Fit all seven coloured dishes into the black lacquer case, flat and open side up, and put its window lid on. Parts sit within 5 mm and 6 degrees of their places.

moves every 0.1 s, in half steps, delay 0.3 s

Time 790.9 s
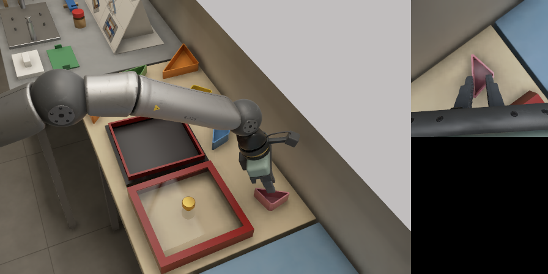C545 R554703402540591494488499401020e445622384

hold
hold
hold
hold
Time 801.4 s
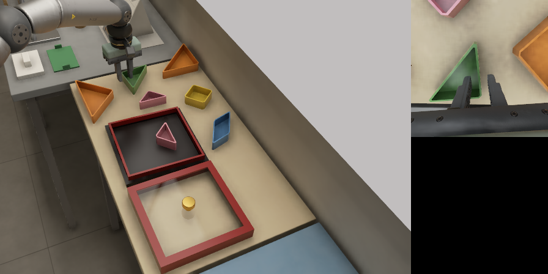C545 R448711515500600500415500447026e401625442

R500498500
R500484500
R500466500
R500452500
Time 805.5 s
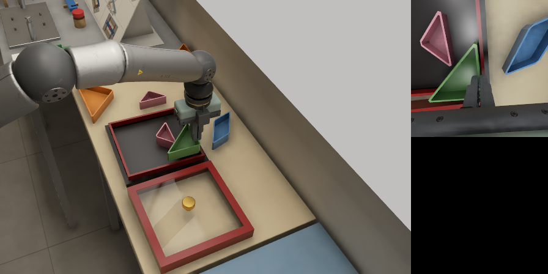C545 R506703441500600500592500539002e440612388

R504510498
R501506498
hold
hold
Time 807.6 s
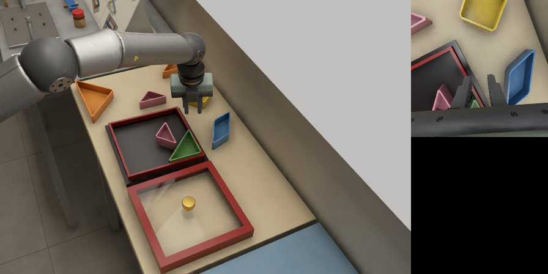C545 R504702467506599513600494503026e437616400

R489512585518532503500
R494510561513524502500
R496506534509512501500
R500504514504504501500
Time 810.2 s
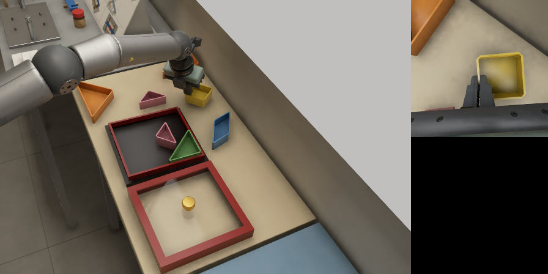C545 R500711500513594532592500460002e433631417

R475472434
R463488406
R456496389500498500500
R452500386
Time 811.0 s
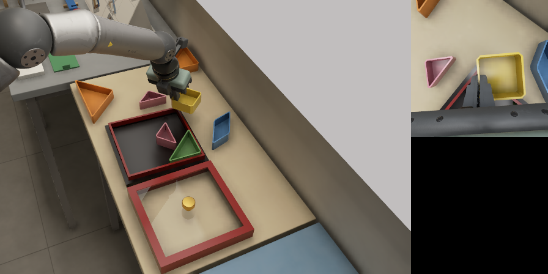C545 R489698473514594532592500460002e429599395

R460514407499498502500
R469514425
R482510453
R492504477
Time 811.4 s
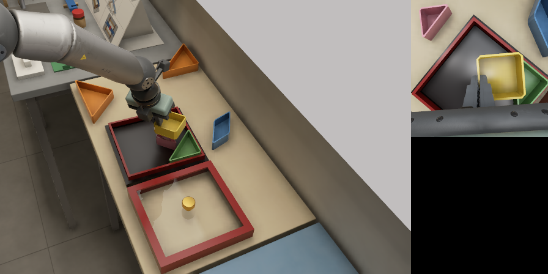C545 R479699448514594532592500461002e423587378

R497502491
hold
hold
hold
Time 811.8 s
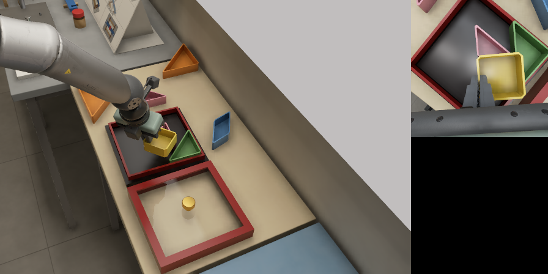C545 R474701437513594532592500462002e421583371

R502506501
R502514501498500499500
R500522500
R499526502
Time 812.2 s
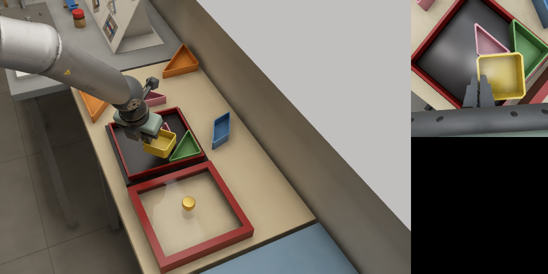C545 R474701436513594532592500462002e421583371

R500530500
R500530500
R502524501
R506516502
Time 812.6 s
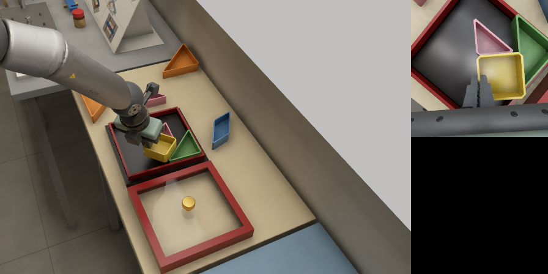C545 R474706437513594531592500462002e423585373

R504510501
R503506500
hold
hold
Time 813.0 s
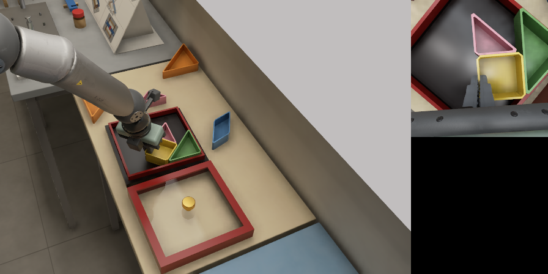C545 R475711437513594531592500462002e426589374

R500502500500500500511
hold
R500500500
hold
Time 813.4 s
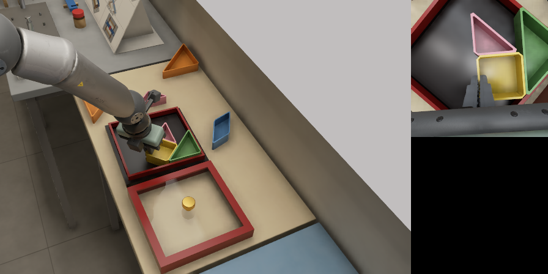C545 R475712437513594532593500462003e426589374

R500490500
R500478500
R500466500
R500458500
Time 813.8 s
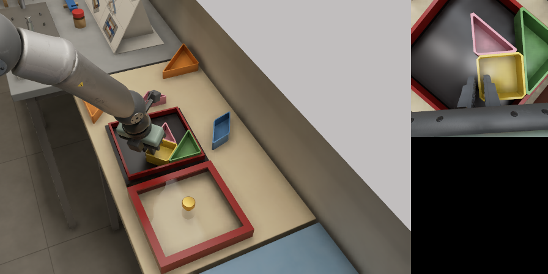C545 R475712437513594532593500462013e426589374

R511460508500502500500
R531472522501508498500
R559486541501516498503
R585496559501522498500
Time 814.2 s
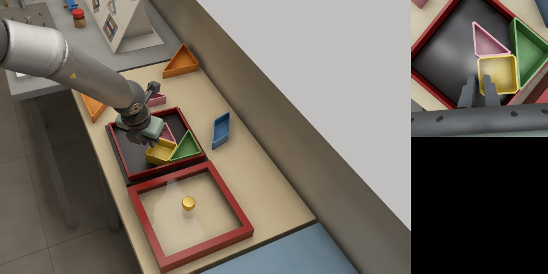C545 R475704437513594531592500462013e423585372

R601500573504526498500
R606502576505528496500
R607504574503530495500
R607510574505528496500
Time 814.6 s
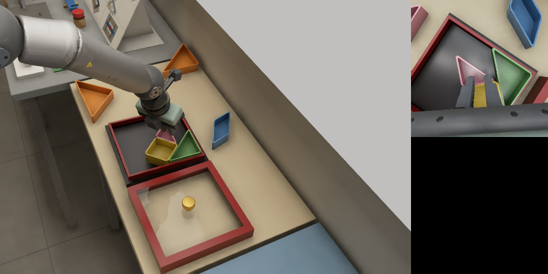C545 R490701448518594530586499450016e425589380

R598512569506526495500
R583514556506522495500
R559512541503516495500
R534510521502510497500
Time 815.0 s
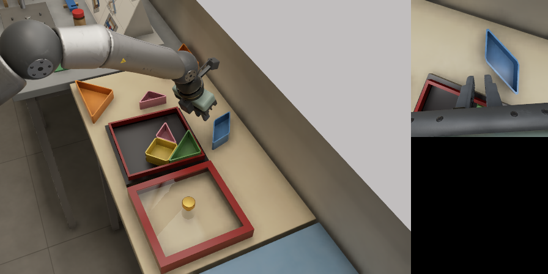C545 R511702462525592529575500434016e433606395

R515504510
hold
hold
hold
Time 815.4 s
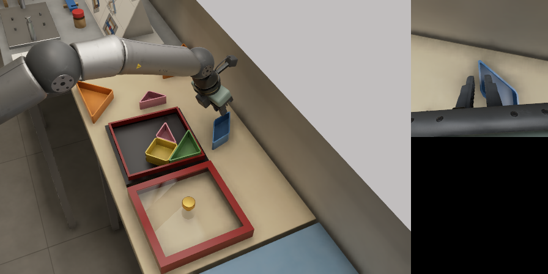C545 R524704471531591528566500425016e437621405

R501510498
R501520498
R500530500
R500534500
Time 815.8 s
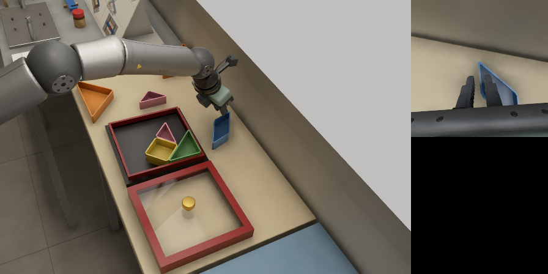C545 R525705472532590528566500425016e437622405

R502530501
R500522500
R500512500
R500506500500500500484
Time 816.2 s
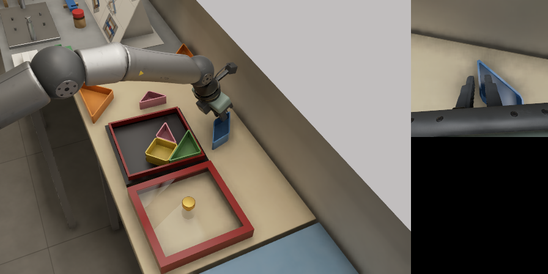C545 R525710472532591528566500425016e438625406

hold
hold
hold
R500498500
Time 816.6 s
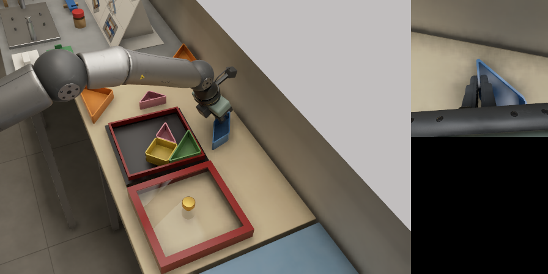C545 R525714472532591528566500425002e439627406

R500484500
R500466500
R500452500
R497446500
R484448499500496500500
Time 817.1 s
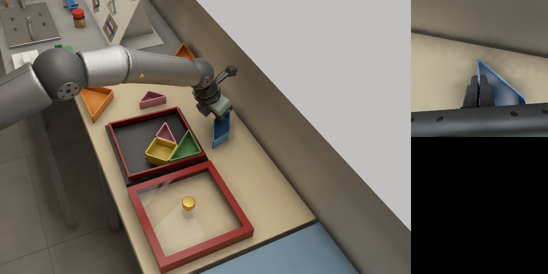C545 R525713472532591528566500425002e438626406

R465456498500488500500
R437474495500476500500e485436463
R409492495499466502500
R394502492499462502500
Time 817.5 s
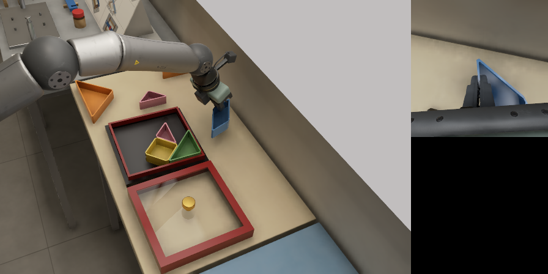C545 R524702472532590529567500426002e436619404

R393508493499462502500
R407514494500468500500
R426514495500474500500
R452510496499482502500
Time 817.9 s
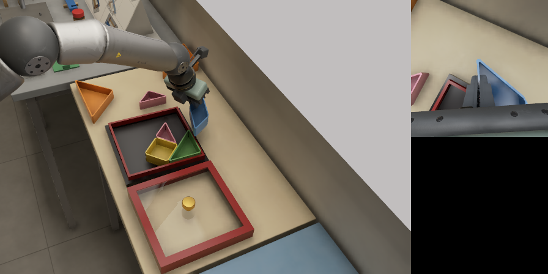C545 R502699470523591536584500446002e432604395

R477504498499492502500
hold
R497502500500498500500
hold
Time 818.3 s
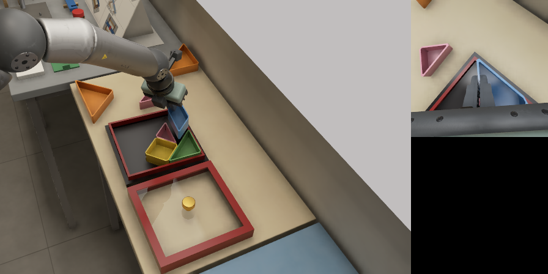C545 R488701469516591539592500462002e430598389

R501500498
hold
hold
R502506501
R502512501500502500500
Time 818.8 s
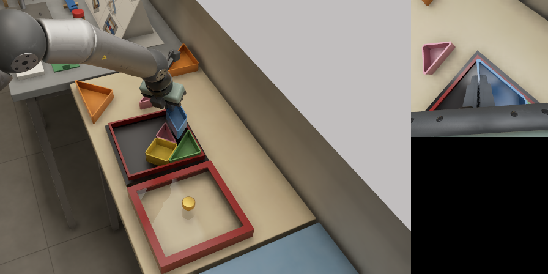C545 R487701469516591539593500463002e430597389

R502520501
R500526500
R500530500
R499530502
R499524502
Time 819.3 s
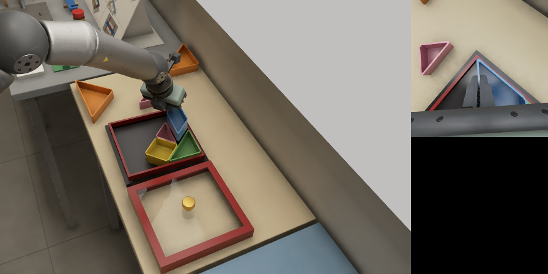C545 R488704469516591539592500462002e430599390

R500516500
R501510498
R501506498
hold
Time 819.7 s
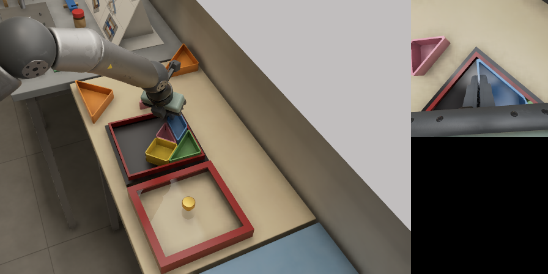C545 R488710470516591539592500462002e432602391

hold
hold
R500500500500500500511
hold
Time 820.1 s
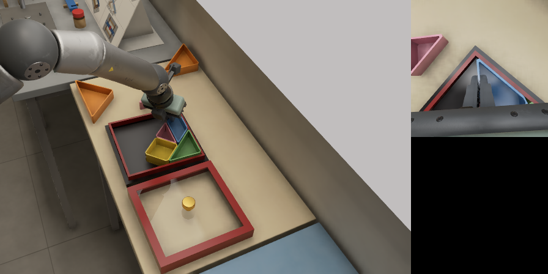C545 R488712469516591539592500462002e433603391

hold
hold
R498492499
R498476499
R500462500
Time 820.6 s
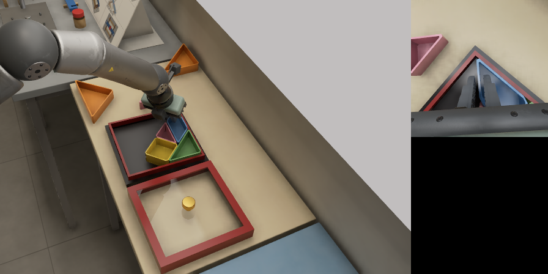C545 R488712469516591539592500462013e433603391

R500456503
R501458516502504501500
R504468537504512501500
R505482569507526500513
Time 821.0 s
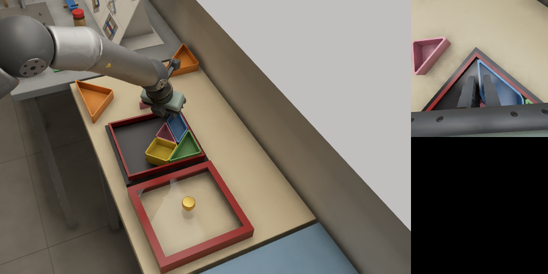C545 R488707469516591539592500462013e431600390

R508492603510538502500
R510498626515544503500
R512500633518548503500
R513502636520548502500
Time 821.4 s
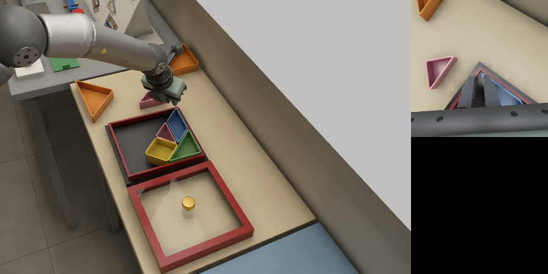C545 R489700478520589540588502452018e428599396

R511508634520548502500
R510510622520542502500
R508512603519534501500
R507512573514526500500
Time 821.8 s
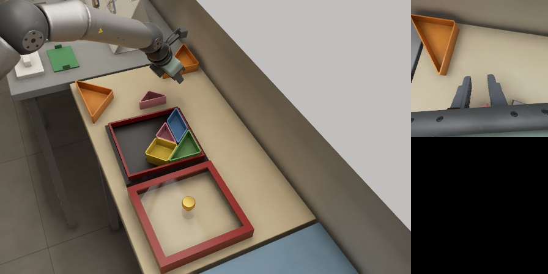C545 R491700507532585542566512426026e420610420

R503508541510514500500
R503502517506506499500
R502500504
hold
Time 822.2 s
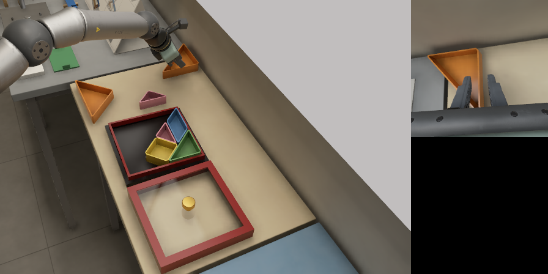C545 R493702529542580543543524413026e414630436

hold
hold
hold
R500512500
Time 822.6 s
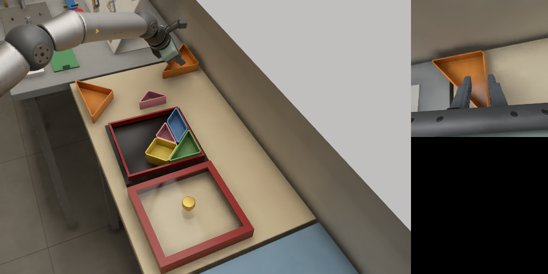C545 R493702532543579544541526413026e413633437

R501524498
R501534498
R500538500
R500534500
R500526500
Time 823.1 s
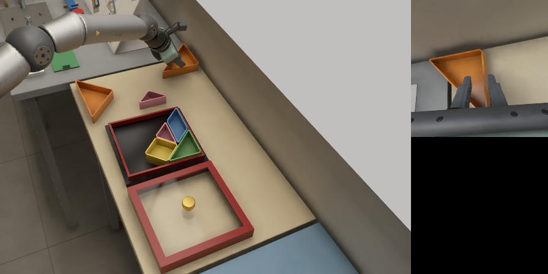C545 R493704532543579544541526413026e413634438

R500514500
R500506500500500500474
R500502500
hold
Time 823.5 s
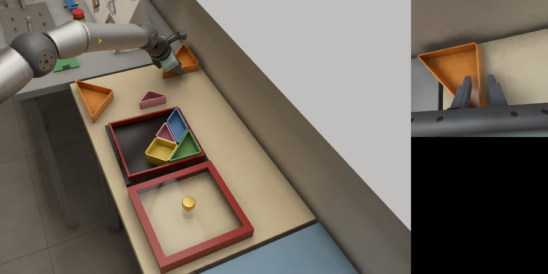C545 R493712531543579544541526413026e414638438

hold
R500498500
R500484500
R500466500
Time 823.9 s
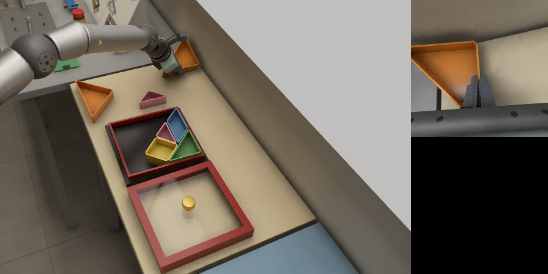C545 R493713531543579544541526413002e414639438

R500450500
R498444499500502500500
R494448484500506500500
R487456466498510499500
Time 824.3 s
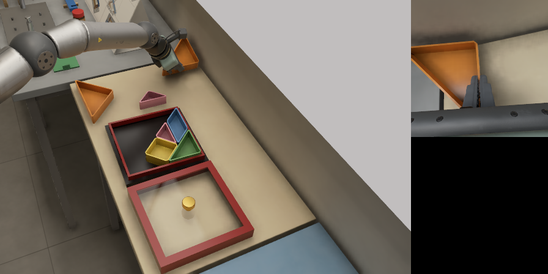C545 R493710531543579543541526413002e414637438

R475472434494520498500
R461488405490528498500
R457494387490534498500
R456498381490536498500
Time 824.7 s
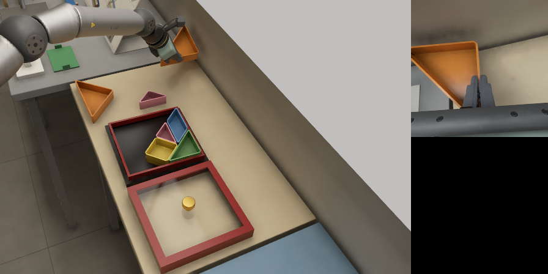C545 R492700529545579542539525411002e410625437

R454500380487536498500
R454500380487536498500
R453502382488536499500
R451504381487536501500
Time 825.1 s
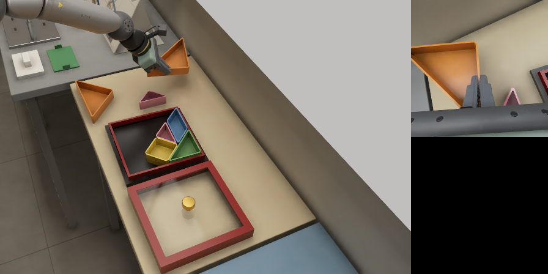C545 R482697504554581523515518403002e392606437

R451506381486536502500
R452510386489536502500
R458514403491532503500
R467514421491524503500
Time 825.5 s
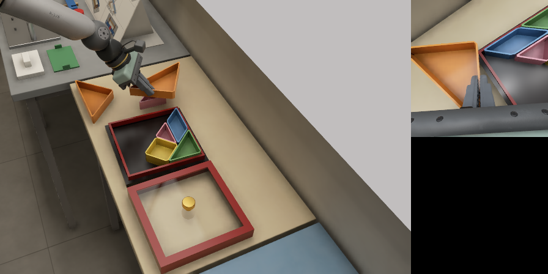C545 R473697481558581504492510401002e375598437

R479510449494516501500
R488506475497508500500
R496502492e501498498
Re504498498
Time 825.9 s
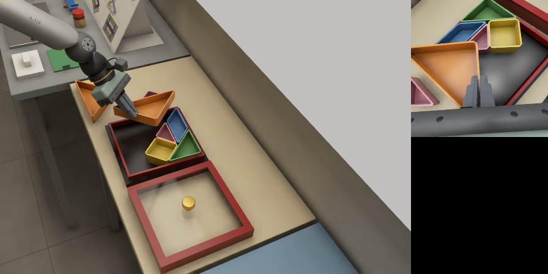C545 R463700456554582482466501406002e366596437

hold
R499500502
hold
hold
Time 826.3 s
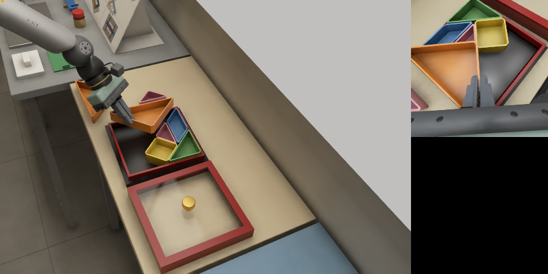C545 R461701452553582479462500407002e366596437

R500506500
R500512500
R500520500
R500526500501500498500
R502530501
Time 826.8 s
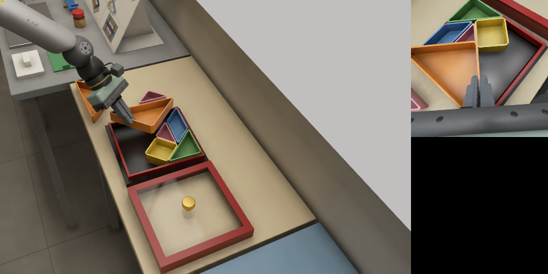C545 R461701452553582479462500407002e366596437

R502528501
R505522503
R507516507
R505510506
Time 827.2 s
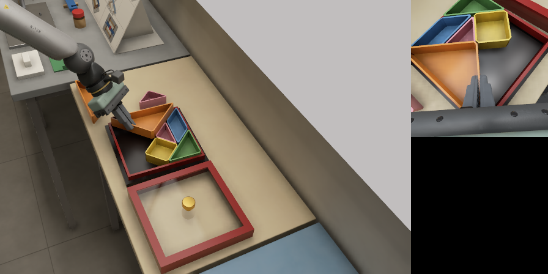C545 R461707452553582479462501407002e366599439

R502506501
hold
hold
hold
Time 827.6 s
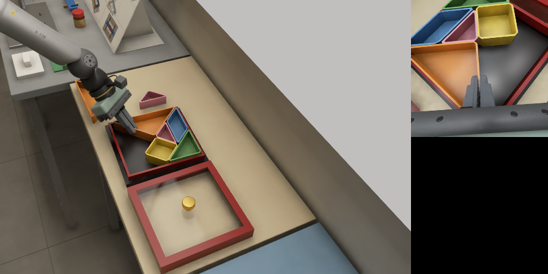C545 R462711454553582479462500407002e368603441

R500500500500500500511
hold
hold
hold
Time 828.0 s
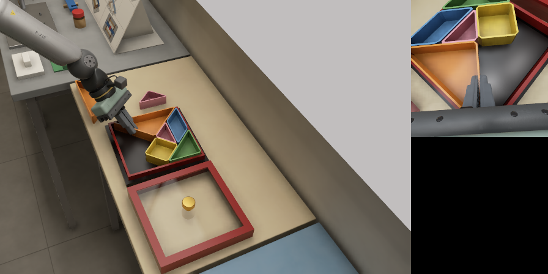C545 R462711453553582479462501407002e368603442

R500492500
R500478500
R499464502
R499458502
R490464508505506503500
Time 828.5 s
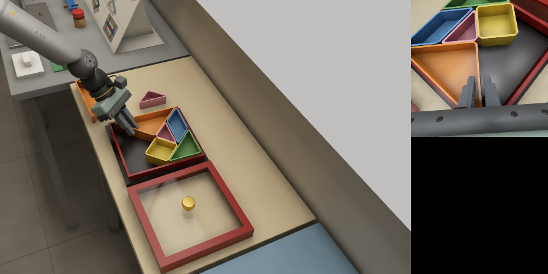C545 R462710453553582479462501407013e368602441

R473476521510512510500
R450488541519520515513
R428498557527530521500
R414504567529538525500
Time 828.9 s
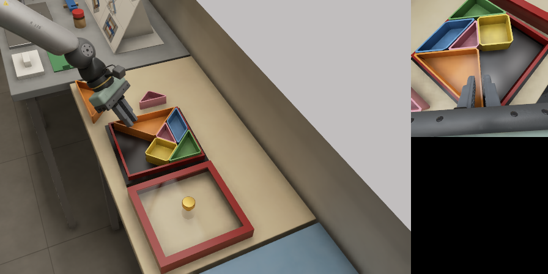C545 R461702454552583479461502408013e366597437

R411506572527540528500
R410510574525542530500
R411512572524542532500
R417514567520538531500
